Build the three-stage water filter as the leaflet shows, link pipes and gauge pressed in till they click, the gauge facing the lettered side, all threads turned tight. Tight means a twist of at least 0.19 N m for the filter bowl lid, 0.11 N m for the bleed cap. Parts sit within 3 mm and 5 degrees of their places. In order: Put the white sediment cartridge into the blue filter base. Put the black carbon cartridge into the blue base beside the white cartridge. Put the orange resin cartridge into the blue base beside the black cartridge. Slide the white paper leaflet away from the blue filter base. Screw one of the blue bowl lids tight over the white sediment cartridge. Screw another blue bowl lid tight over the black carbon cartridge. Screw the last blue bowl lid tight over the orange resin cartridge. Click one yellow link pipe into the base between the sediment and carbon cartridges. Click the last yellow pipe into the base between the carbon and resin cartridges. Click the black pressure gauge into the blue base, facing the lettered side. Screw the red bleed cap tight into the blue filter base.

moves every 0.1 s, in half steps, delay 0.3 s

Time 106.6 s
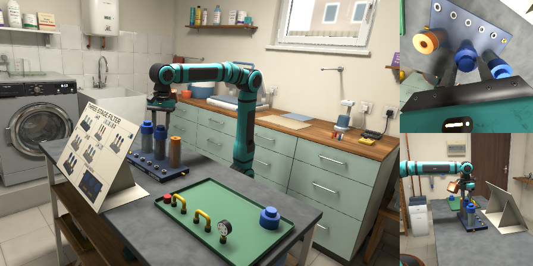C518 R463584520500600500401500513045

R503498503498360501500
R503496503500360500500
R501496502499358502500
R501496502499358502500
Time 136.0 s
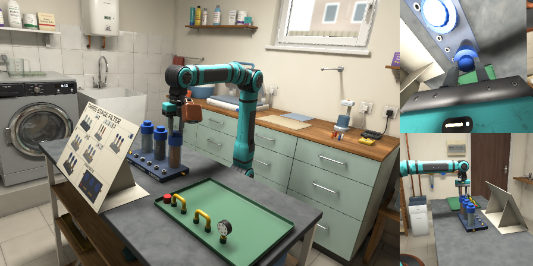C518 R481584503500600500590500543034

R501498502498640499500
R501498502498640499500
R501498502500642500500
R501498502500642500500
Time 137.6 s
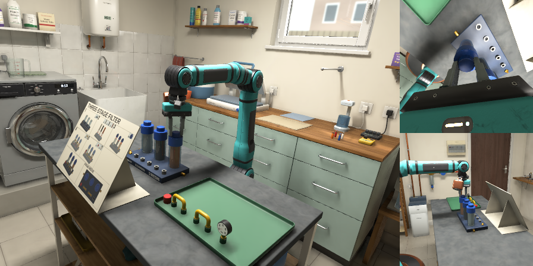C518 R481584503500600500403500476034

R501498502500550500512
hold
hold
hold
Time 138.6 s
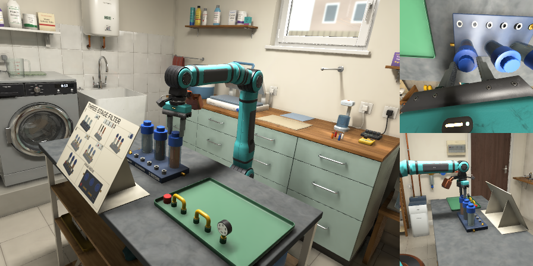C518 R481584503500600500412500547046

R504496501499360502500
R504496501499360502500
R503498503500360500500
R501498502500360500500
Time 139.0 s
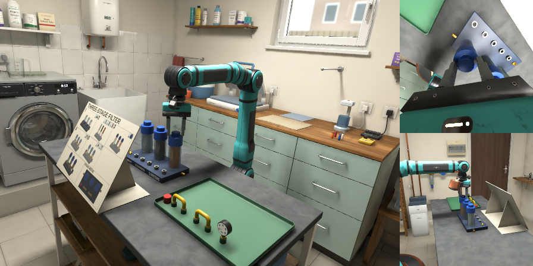C518 R481584503500600500403500476046

R501498502499360502500
R501496502498360501500
R501496502498358501500
R501496502500358500500
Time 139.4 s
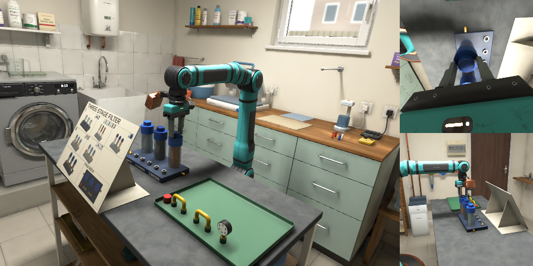C518 R481584503501600500453501412046

R501498502500360500500
R501498502500360500500
R501498502498360499500
R501496502498360499500
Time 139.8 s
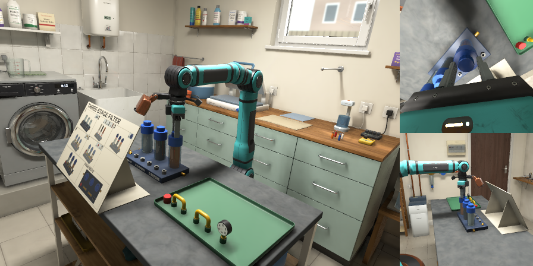C518 R481584503500600500534500406046

R501496502498360499500
R501496502498360499500
R501498502498360499500
R501498502500368500500
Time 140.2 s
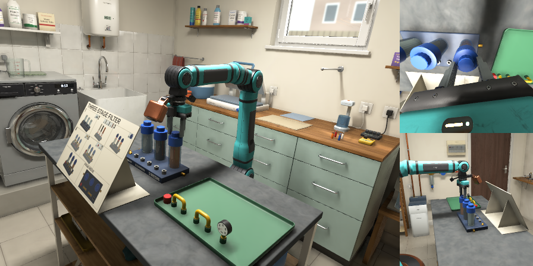C518 R481584502500600500593500462046

R501498502500406500500
R501498502500450500500
hold
hold
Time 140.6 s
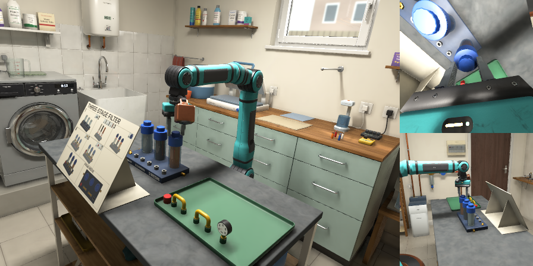C518 R481584503500600500591500541046

hold
R503496503500502500460
R503496503500500500460
R503496503500500500460
R501496502500500500490
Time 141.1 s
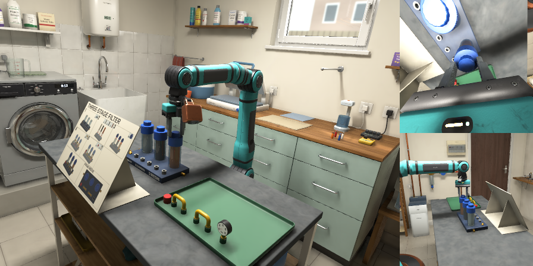C518 R481584503500600500585500553046

R501498502500508500490
R501498502500546500490
R501498502500592500500
R501498502500626500500
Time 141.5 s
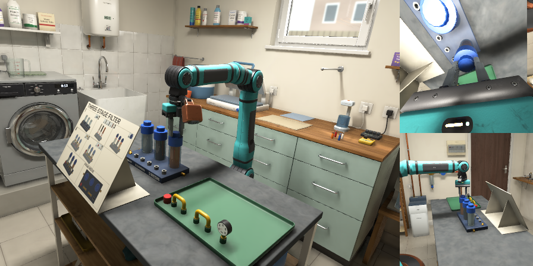C518 R481584503500600500585500553034

R501498502500638500500
R501498502500640500500
R501498502500642500500
R501498502500640500500
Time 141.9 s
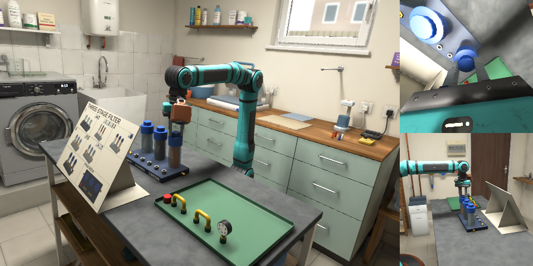C518 R481584503500600500599500513034

R501498502500640500500
R501498502500640500500
R501498502500642500500
R501498502500640500500
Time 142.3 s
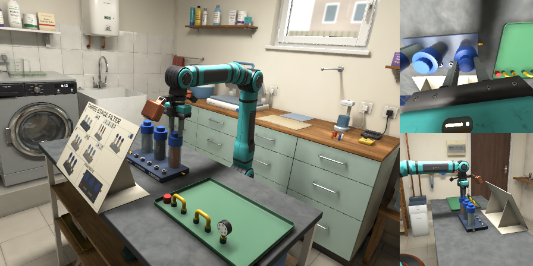C518 R481585503500600500576500435034

R501498502500640500500
R501498502500640500500
R501498502500642500500
R501498502500640500500
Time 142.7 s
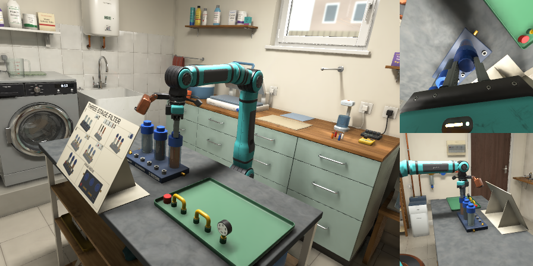C518 R481585503500600500503500400034

R501498502500640500500
R501498502500640500500
R501498502500642500500
R501498502500640500500
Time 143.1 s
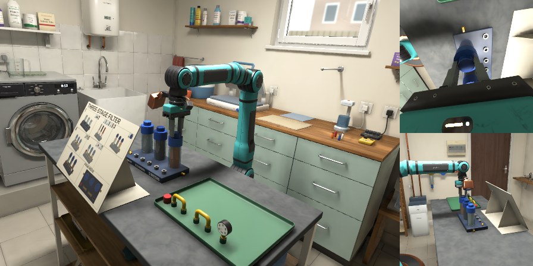C518 R481585503500600500428500431034

R501498502500632500500
R501498502500594500500
R501498502500550500511
hold
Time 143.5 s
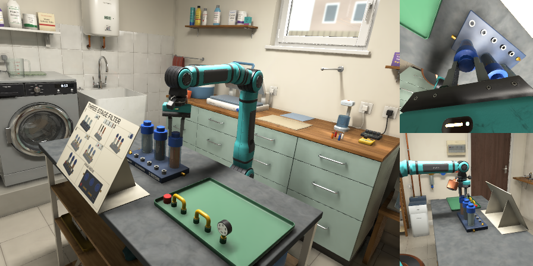C518 R481585503500600500400500507034

hold
hold
hold
hold
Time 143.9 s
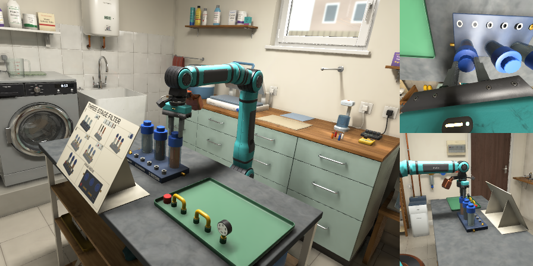C518 R481585503500600500412500547034

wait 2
R501496502500454500500
R501496502500406500500
R501496502500368500500
R502498501499360502500
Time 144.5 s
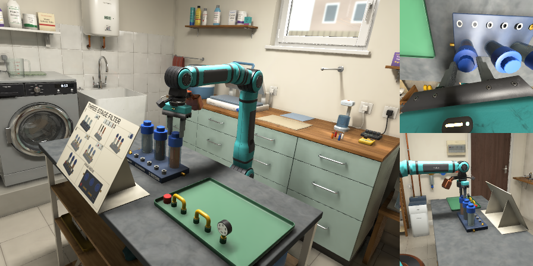C518 R481585503500600500412500547045

R502498501499360502500
R504498501499360502500
R503496503500360500500
R503496503500360500500
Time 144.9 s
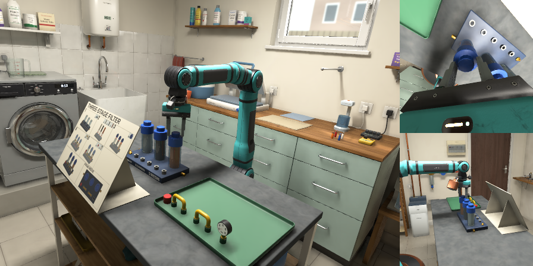C518 R481585503500600500401500486045

R501496502500360500500
R501498502498360501500
R501498502498358501500
R501498502498358501500
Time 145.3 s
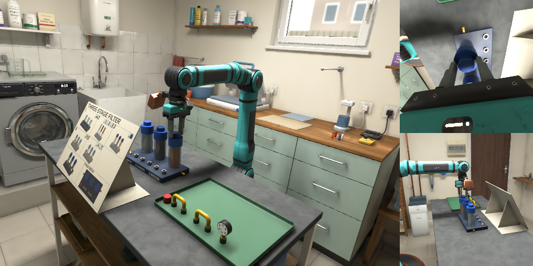C518 R481585503500600500444501417045

R501496502500360500500
R501498502500360500500
R501498502500360500500
R501498502498360499500
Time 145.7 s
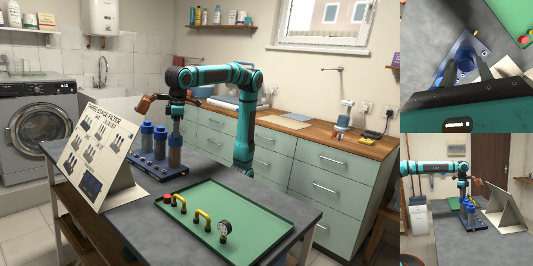C518 R481585503500600500524500403045

R501496502498360499500
R501496502498360499500
R501496502500360500500
R503498503500360500500
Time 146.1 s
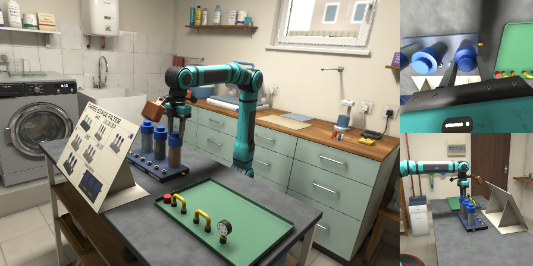C518 R481585502500600500588500453045

R501498502500360500500
R501498502500366500500
R501496502500406500500
R501498502501450498500
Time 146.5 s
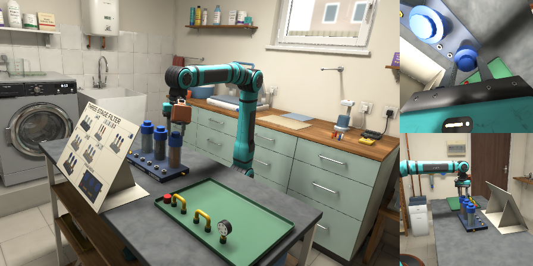C518 R481585503500600500594500534045

hold
R501498502
R501496502500502500500
R503496503499502502460
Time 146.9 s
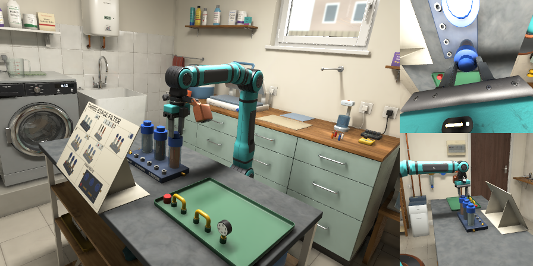C518 R481585503500600500557501582045

R501496502499502502460
R503498503500500500460
hold
R502498501500506500500
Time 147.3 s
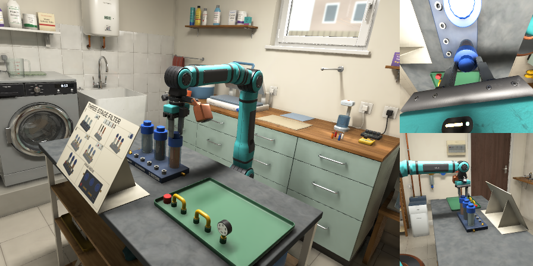C518 R481585503500600500556500583040

R502498501500542500500
R501498502500584500500
R501498502500616500500
R501498502500628500500
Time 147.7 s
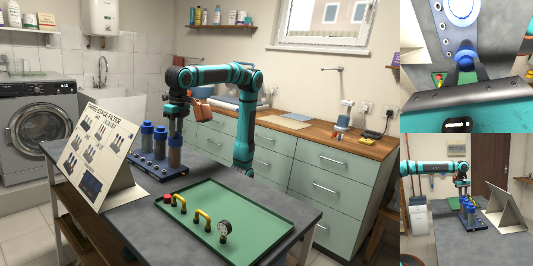C518 R481585503500600500558500582034

R502498501500630500500
R502498501500630500500
R502498501500628500500
R502498501500628500500
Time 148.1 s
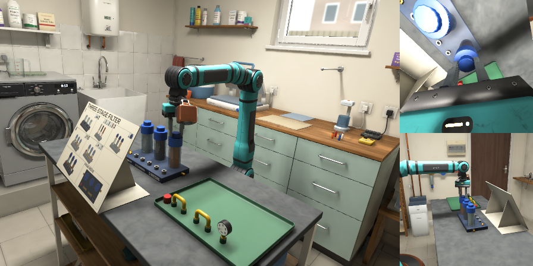C518 R481585503500600500596500530034

R502498501500628500500
R501498502500628500500
R501498502500628500500
R501498502500630500500
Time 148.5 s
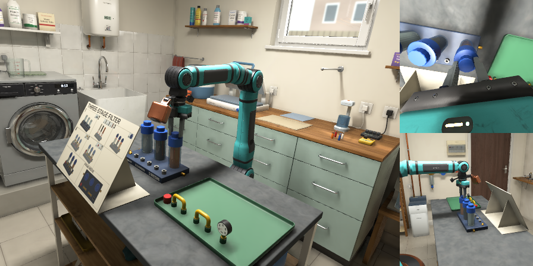C518 R481585503500600500593500464034

R501498502500630500500
R501498502500630500500
R501498502500628500500
R501498502500628500500
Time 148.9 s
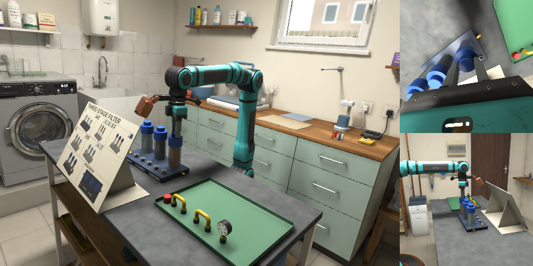C518 R481585503500600500533500406034

R501498502500628500500
R501498502500628500500
R501498502500628500500
R501498502500626500500
